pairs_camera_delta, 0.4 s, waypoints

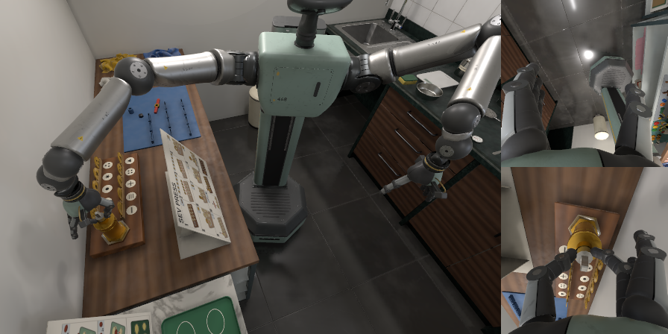R -490 165 790, -3 61 79, -84 41 -35, 19, tips 0 -20 144, 23 79 145, 0 17 146, -23 79 145. L 534 85 837, -4 61 79, -100 -4 -2, 126, tips 0 76 145, 23 -74 147, 0 -74 147, -23 -74 147. Base. Camera 1706, 4 -61 -79

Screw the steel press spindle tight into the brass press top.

R: position x=-4 y=-4 z=+2 rotation rx=+0.1 ry=-1.2 rz=-1.7 grip=+1 thumb thumb_x=+0 thumb_y=-1 thumb_z=+0 index index_x=+0 index_y=+0 index_z=+0 middle middle_x=+0 middle_y=+1 middle_z=+0 ring ring_x=+0 ring_y=+0 ring_z=+0 | L: position x=+0 y=+0 z=+0 rotation rx=-0.1 ry=+0.1 rz=-0.1
